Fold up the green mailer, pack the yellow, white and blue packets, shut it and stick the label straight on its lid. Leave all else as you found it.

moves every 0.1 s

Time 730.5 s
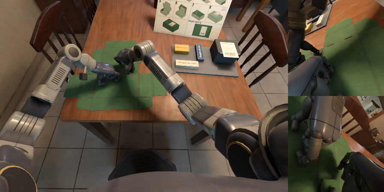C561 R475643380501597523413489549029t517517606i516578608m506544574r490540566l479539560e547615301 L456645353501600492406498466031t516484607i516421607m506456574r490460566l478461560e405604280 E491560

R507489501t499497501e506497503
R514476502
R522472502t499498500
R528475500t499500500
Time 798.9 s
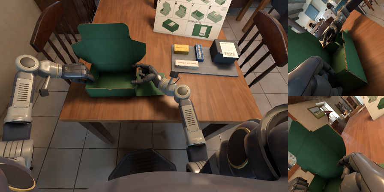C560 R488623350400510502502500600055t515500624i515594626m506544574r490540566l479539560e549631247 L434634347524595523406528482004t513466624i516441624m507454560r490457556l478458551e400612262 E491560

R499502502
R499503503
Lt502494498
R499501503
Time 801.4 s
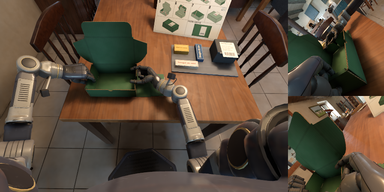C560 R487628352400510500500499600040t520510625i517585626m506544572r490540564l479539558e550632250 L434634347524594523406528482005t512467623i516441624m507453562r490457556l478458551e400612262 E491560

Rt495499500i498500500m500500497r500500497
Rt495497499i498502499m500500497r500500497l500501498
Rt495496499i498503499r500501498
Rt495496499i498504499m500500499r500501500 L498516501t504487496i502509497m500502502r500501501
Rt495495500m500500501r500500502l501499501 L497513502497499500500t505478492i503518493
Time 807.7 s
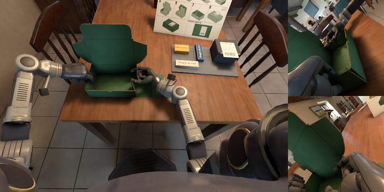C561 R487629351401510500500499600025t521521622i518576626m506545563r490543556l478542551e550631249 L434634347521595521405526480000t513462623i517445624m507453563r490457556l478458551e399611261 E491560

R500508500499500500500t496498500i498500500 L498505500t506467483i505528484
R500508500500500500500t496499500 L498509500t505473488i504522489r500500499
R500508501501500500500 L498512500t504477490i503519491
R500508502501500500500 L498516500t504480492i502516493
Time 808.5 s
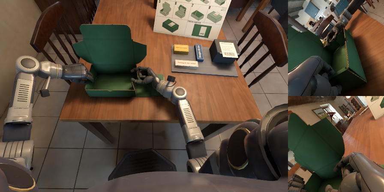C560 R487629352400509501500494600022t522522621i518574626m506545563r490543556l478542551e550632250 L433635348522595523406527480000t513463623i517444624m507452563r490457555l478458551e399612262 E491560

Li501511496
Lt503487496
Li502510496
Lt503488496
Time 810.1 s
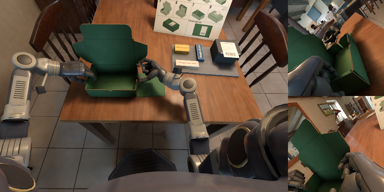C561 R492621351403522496494488599029t516516609i516578608m506544573r490541563l479539557e551632251 L435631347527594520407531482021t514478624i515429625m507456570r490459561l478460555e399610262 E491560

R502499499500500499500 L501498499m500501504
R505498497502499497500t499500499r500500502l500500502 L501494499i500499500m500500502r500501503l500500502
R509497496505497493500t501500500 L503488498500500501500m500500502r500500502
R513497496507495489500t501500500 L509476499499499505500m500500501l500500501
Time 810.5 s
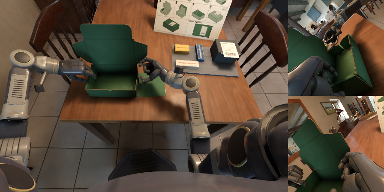C561 R495620350405530495489484598031t515515607i516579608m506543575r490541565l478539560e551632252 L435627346526595520406530481023t515479624i515427626m506456573r490460565l479461559e399609262 E491560

R516497497508494487500 L515470501497499508500r500499501
R517497498509493486500 L524482503492498509500
R517497498509493485500 L530496504488496508500
R517497498509494485500 L532502504486495507500e503486525
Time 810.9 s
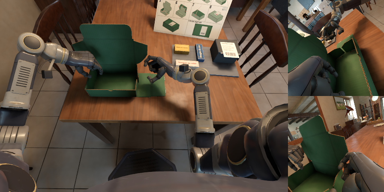C561 R503619349415551491475475594031t516515607i516579608m506543575r490541566l478539560e554631257 L446621348513599507404514474023t515479624i515427626m506456574r490460566l479461559e397603270 E491560

R516497497509493485500 L530505504486495507500e505486525
R516497496509493485500 L524513503489496505500e508493518
R515497497509494485500 L518523501493497503500
R512500498509493485500 L509535500497498502500
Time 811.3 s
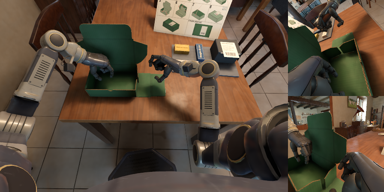C561 R510619348430571492460470587031t516515607i516579608m506543575r490541566l478539560e557631263 L455628348506600493405503468023t515479624i515427626m506456574r490460566l479461559e400600278 E491560

R509503499509493485500 L502540499
R508505500509494485500 L500531499
R507506500509494486500 L500519499
R507506500509493486500 L500514499
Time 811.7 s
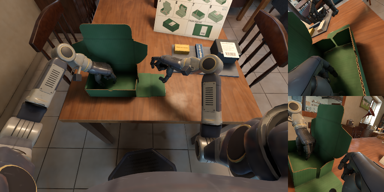C561 R514622348446584496447470579031t516515607i516579608m506543575r490541566l478539560e559630267 L455640348505600492405503467023t515479624i515427626m506456574r490460566l479461559e403605275 E491560

R507506500509493485500 L500512499
R507507500509494485500 L500512499
R506508501509494485500 Lt500501501
R506508502509493485500
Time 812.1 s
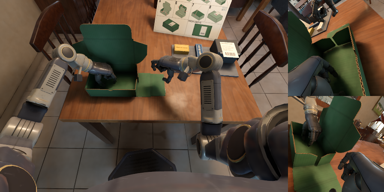C561 R518626349469595505431474568031t516515607i516579608m506543575r490541566l478539560e561629270 L455641349504600493405502467023t515479624i515427626m506456574r490460566l479461559e403606277 E491560

R506507501509493485500
R506507500509494485500
R506507500509494485500 Lt499501501i499500500
R506508500508494485500
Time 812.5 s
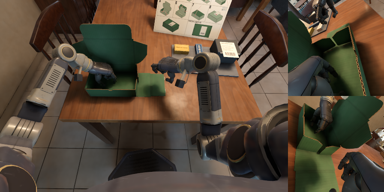C561 R521629350491598516420483557031t516515607i516579608m506543575r490541566l478539560e561629270 L455641349504600493405501467023t516479624i515427626m506456574r490460566l479461559e403605277 E491560

R506511500508494487500
R506524500506496491500
R506532500503498495500
R504521500501499498500
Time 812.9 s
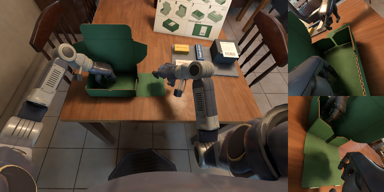C561 R525639350502597523415489552031t516515607i516579608m506543575r490541566l478539560e558630264 L455641349504600493405501467023t516479624i515427625m507456574r490460566l479461559e403605277 E491560

R501507500 Lt499501502
hold
Lt498501501
hold
hold
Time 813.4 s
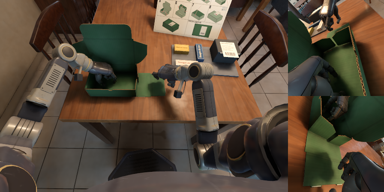C561 R525640350502597523415489552031t516515607i516579608m506543575r490541566l478539560e557631262 L455640349504600493406501467023t516479625i515427626m507456574r490460566l479461559e403605277 E491560

R500498500
hold
R500499500 Lt498502500
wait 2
R500501500
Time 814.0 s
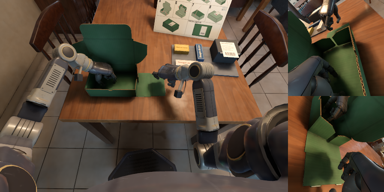C561 R525639350502597523415489552031t516515607i516579608m506543575r490541566l478539560e558631263 L455641349504600493405501467023t515480624i515427626m507456574r490460566l479461559e403605277 E491560

R499506501
R499512502 Lt497501501
R498514502500499499500 Li501500500
R498513502
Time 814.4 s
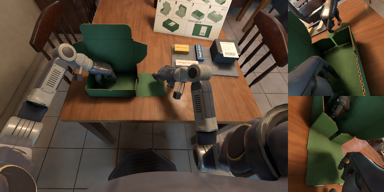C561 R525643350502597523415489552031t516515607i516579608m506543575r490541566l478539560e557631261 L455641349504600493406501467023t515479624i515427626m507456574r490460566l479461559e403605277 E491560

R498508501
R497503501
R493503501 Li499500500
R490503500
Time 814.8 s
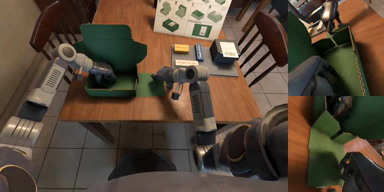C561 R523645351503597524415490551031t515516607i516579608m506543575r490541566l478539560e556631261 L455641349504600493406501467023t515479625i515427626m507456574r490460566l479461559e403605277 E491560

R490503500
R492502500
Rt502500500
R496501500 Lt498502500
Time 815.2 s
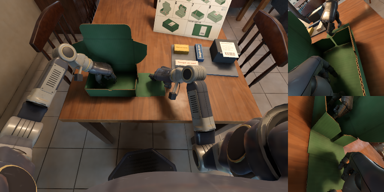C561 R521645351503597523415490551032t514515607i516579608m506543575r490541566l478539560e556631262 L455640349503600493406501467023t515480625i515427626m507456574r490460566l479461559e403605277 E491560

R496500500t503501500
R496499500
R496496500t504502499
R496492500
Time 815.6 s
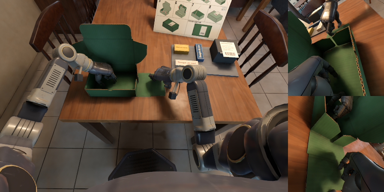C561 R521644351503597523415490551032t515514608i516579608m506543575r490541566l478539560e556631262 L455641349504600493406501467024t515480624i515427626m507456574r490460566l479461559e403605277 E491560

R493486499 Lt498500501
R490481499t503503498
R486480499e509496516
R481481499499499501500
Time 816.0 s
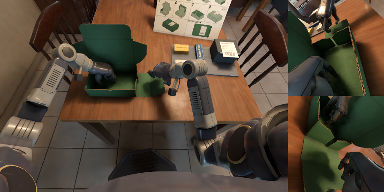C561 R519637351503597524415490551032t515515607i516579608m506543575r490541566l478539560e559630267 L455640349503600493406501467024t515480624i515427626m507456574r490460566l479461559e403605277 E491560

R476484498499495501500t503503498
R470488497500489500500
R468495497499486500500
R470502498499487501500t504502499 Lt499499500
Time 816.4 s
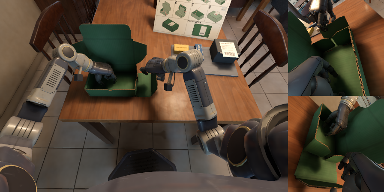C561 R508631351500597523408491539029t517518606i516579608m506543575r490541566l478539560e562627277 L455640349503600493406501467023t514480625i515427626m507456574r490460566l479461559e403605277 E491560

R482502500500492501500t502500499
R493500499t501499500
Rt500499500
Lt498501501
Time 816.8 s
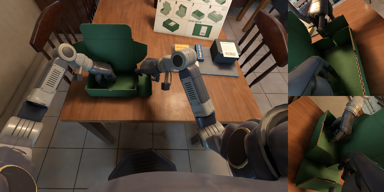C561 R504631350497597523406490532029t518517606i516579608m506543575r490541566l478539560e562626278 L455640349504600493406501467023t515479624i515427626m507456574r490460566l479461559e403605277 E491560

Rt500499500
Rt499501499i500498499
R501500500499500500500t499501500i501495500
R502500499498499499500
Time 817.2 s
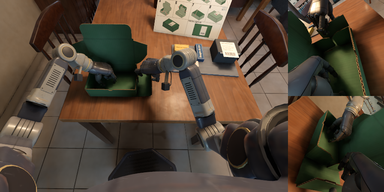C561 R504631350497598522406490532028t517517607i516577607m506543575r490541566l478539560e562626279 L455640349504600493406501467023t515479624i515427626m507456574r490460566l479461559e403605277 E491560

R503501499497498499500t499500500i500495500
R503501499497497499500i500495500
R503500499497497499500i500495500
R503500500497497499500i501495500 Lt497501501
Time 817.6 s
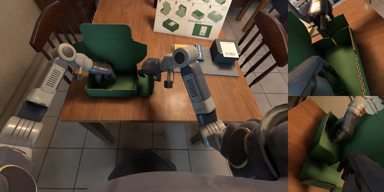C561 R506631349498598518404493529025t516517607i517570608m506543575r490541566l478539560e563625281 L455640349503600493406501467023t515479624i515427626m507456574r490460566l479461559e403605277 E491560

R503500499496497499500i501495500
R503500499496498499500i501495500 Lt497501500
R503500499497498499500i500495500
R503500499497498499500i500495500
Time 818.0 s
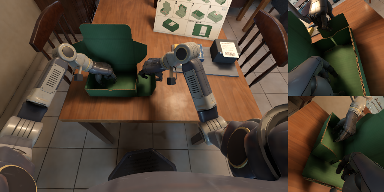C561 R508631349498599512403495525022t516517607i518564608m506543575r490541566l478539560e564624283 L455640349503600493406501467023t515479624i515427626m507456574r490460566l479461559e403605277 E491560

R504500499497497499500i500495500
R504500499497497499500i501495500
R503501499496497500500i501495500
R503501499496498500500i501495500
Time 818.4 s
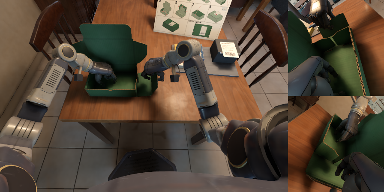C561 R509632348498600507402497521019t516517607i519558608m506543574r490541566l478539560e565623285 L455640349504600493406501467023t515479624i515427626m507456574r490460566l479461559e403605277 E491560

R503500499497498499500i500495500
R503500499497497498500i500495500 Lt497501501i501500500
R503500499496497499500t500502500i500499499
R503500499496497499500t501506499i501496497m500500498r500500499l501500498
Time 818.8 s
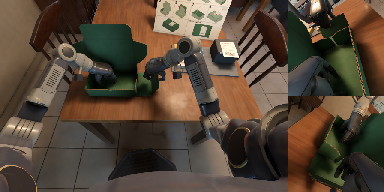C561 R511632347500600502401499517016t516517607i519553608m506543574r490541566l478539560e566621288 L455640349504600493406501467023t515479624i516427626m507456574r490460566l479461559e403605277 E491560

R502500500t501511497i502493494m500500497r500500497l501500497
Rt501512497i502491494m500500497 Li499500500
Ri501494496m500500497r500500497l501500497
Rt501511497i501492497m500500497r500500497
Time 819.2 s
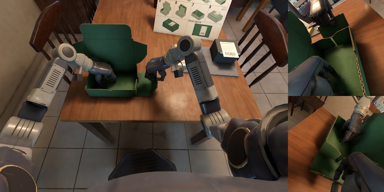C561 R512632347500600500401500516001t517529605i521546602m506543571r490541562l479539557e566621289 L455640349504600493406501467023t515479624i515427626m507456574r490460566l479461559e403605277 E491560

R498497500t501510497i501491497m500500497l501500498
R496491500m500500497r500501497l500500498
R492484501t501509495i502489494m500500497l500500498
R488480501i502489492m500500497r500501497l500500498
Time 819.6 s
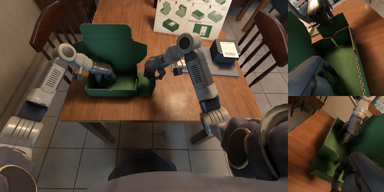C561 R510629347500600500401500515000t517533607i520547606m506544567r490541559l479539554e566619291 L455640349504600493406501467023t515479624i515427626m507456574r490460566l479461559e403605277 E491560

R484479501500500499500m500500497r500501497l500501498
R481480501500500497500
R477483500500500494500t502506494i503488490m500501498l500501499
R474486500500500490500
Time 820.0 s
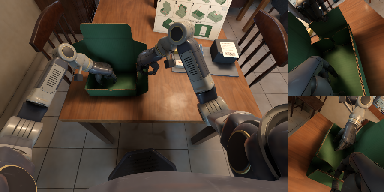C561 R502619347505600500401505515000t517534607i520547607m506544564r490542557l478540552e563614300 L455640349503600493406501467023t515479624i515427626m507456574r490460566l479461559e403605277 E491560

R473489500500500488500
R471493500500501487500m500501499r500501499l500501499
R470497500500501487500
R471499500500500488500
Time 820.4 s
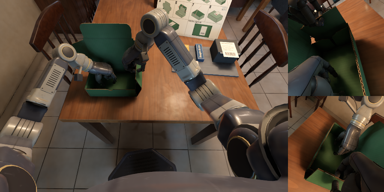C561 R490616347524597499404524516000t517534607i520548607m506545563r490543556l478541551e554604311 L455640349503600493406501467023t515479624i515427626m507456574r490460566l479461559e403605277 E491560

R480500500500500492500
R492501500
Lt497502500
R500500500
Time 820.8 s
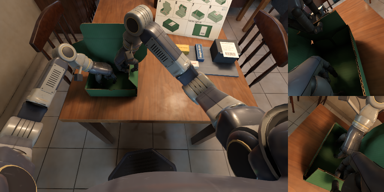C561 R485616347531595499406531515000t517534607i520548607m506545562r490543556l478541551e549601314 L455640349504600493406501467023t515479624i515427626m507456574r490460566l479461559e403605277 E491560

hold
R506501500500500503500t501503497i502492494e510503497
R521500500500500509500t500501500i500499500
R533499500500500514500t500498500i500501500
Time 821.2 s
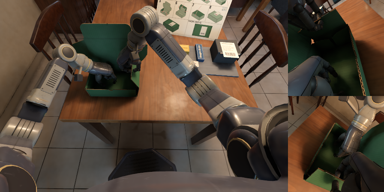C561 R489616347525597499404525515000t516534607i520548607m506545562r490543556l478541551e554603312 L455641349504600493406502467023t515479624i515427626m507456574r490460566l479461559e404606276 E491560

R537498500500500516500t500497500i500503501
R534494500502501515500t500495501i499504501
R528488500506502514500t500494500i498510501m500500502r500499502l500499501 Lt497501501
R523487499509503514500t499488500i497519500m500497505r500499504l500499503
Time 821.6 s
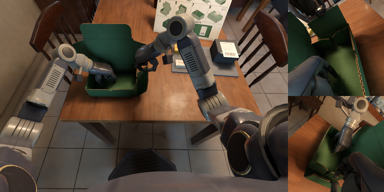C561 R502614347505600502401504517004t516529608i519552608m506545562r490543556l478541551e564613301 L455641349504600493406502467023t515479624i515427625m507456574r490460566l479461559e403606276 E491560

R519491498511503513500t498484505i497523499m500497506r500497504l501498506
R517495498512504512500t498486505i498519499m500500506r500499505
R516496498512504512500t500494500m500500506
R516496498513504512500t500501496m500501505r500500502l500500502
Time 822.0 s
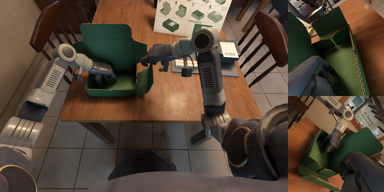C561 R510610347485597520404481520032t515513612i516576608m506543570r490540561l479539556e566622286 L455641349504600493406501467023t515479624i515427626m507456574r490460566l479461559e403605277 E491560

R516496498513504512500r500500502l500500502
R516499499511504513500t501502498r500500502 Li500501500
R516506499507503515500t501501499m500500501r500500502l500500502 Li501501499
R516512499504502516500r500500502
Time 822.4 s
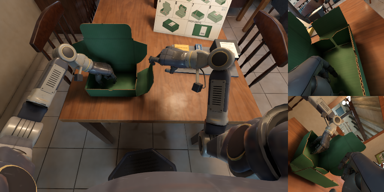C561 R517609347466585540413455521031t516515608i516579608m506544574r490540564l478539559e561629269 L455641349504600493406501467022t515479624i515427625m507456574r490460566l479461559e403605277 E491560

R516517500502501517500
R516520501500500518500r500500501l501500500 Li499499501
R516521501500500518500
R512517500500500515500
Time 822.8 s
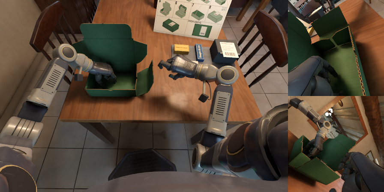C561 R524617347444572542429433520031t516516607i516579608m506544574r490540566l479539559e555631258 L455641349504600493406501467023t515479624i515427626m507456574r490460566l479461559e403605277 E491560

R506509500 Lt498501501
hold
R499500501500500500500
hold
hold
